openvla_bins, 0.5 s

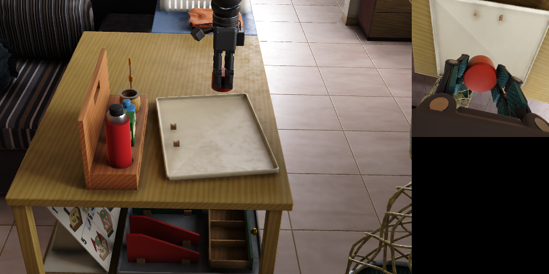R 44 -158 1390, -3 83 55, 2 -55 83, 54. Camera 838, 3 -83 -56

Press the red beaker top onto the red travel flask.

66 112 60 128 128 128 105
